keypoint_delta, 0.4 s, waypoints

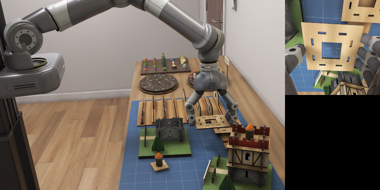R 201 516 1016, 2 100 -8, 100 -2 -2, 105, tips 0 -67 176, 30 61 178, 0 61 178, -30 61 178. Base. Camera 624, -3 37 93, 100 8 0

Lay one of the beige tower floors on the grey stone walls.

R395478556512495475483497475t500517500i500491500m500491500r500491500 B500500500
